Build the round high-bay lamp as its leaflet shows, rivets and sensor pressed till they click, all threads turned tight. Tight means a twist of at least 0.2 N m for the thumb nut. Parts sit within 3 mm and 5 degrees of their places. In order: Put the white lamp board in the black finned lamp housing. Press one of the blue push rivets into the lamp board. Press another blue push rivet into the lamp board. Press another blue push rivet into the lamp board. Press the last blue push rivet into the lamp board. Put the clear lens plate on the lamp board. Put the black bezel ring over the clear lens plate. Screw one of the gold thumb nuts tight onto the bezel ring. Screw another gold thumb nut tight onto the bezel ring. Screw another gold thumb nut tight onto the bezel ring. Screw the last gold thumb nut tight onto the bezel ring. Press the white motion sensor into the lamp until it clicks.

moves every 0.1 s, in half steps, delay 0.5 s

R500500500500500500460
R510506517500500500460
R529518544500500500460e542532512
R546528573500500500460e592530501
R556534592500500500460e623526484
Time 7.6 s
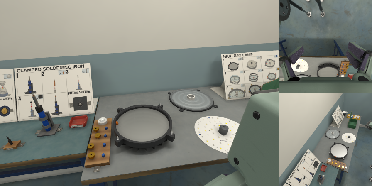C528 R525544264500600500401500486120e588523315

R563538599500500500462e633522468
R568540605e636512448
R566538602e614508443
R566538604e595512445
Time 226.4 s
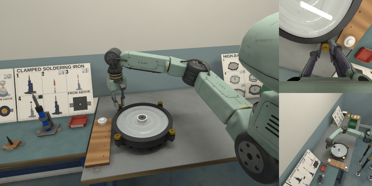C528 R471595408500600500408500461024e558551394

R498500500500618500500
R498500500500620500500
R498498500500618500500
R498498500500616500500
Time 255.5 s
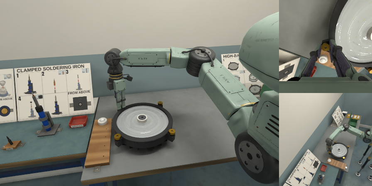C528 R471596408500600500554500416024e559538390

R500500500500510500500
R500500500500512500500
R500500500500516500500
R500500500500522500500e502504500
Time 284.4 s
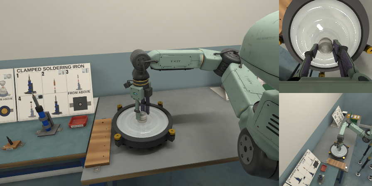C528 R500593383500600501557500582045e589541392

R500508500
R500498500
R500496500
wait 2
R500496500500500500517
hold
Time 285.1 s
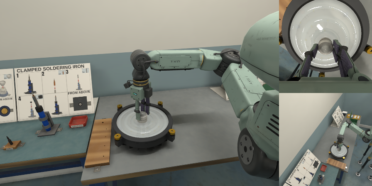C528 R500594384500600501557500582045e589541391

hold
hold
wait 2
R500484500500500500540
R500458500500500500540e497486495
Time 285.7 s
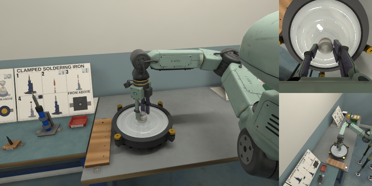C528 R500593384500600501557500582051e589541391

R506430491500500500540e500478492
R520412478500502500540e510464484
R535414463500502500540
R551428448498500500537
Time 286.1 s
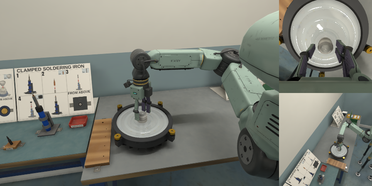C528 R500593384500600501557500582062e589541391

R556448445
R551460448
R541472458
R530480468
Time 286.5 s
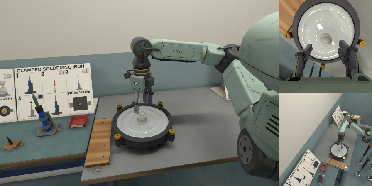C528 R501582382500600500557500582079e590536389

R519488480
R508496492
R502500499
hold
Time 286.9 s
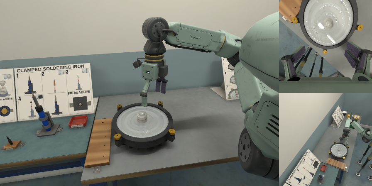C528 R512566370499600501557500582118e599530384

hold
hold
hold
hold
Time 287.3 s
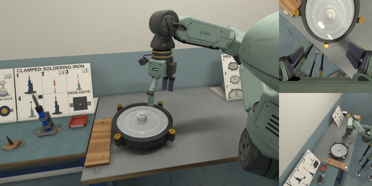C528 R517563365499600500557500582120e602528382

hold
hold
hold
hold
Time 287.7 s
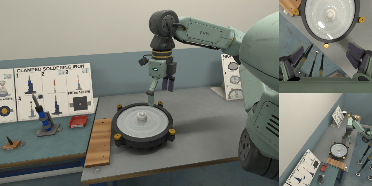C528 R517563365500600500557500582120e602528382

hold
hold
hold
hold
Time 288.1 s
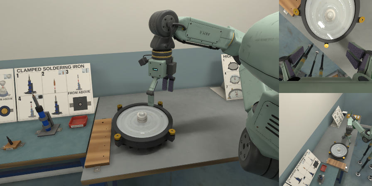C528 R517563365500600500557500582120e602528382

done
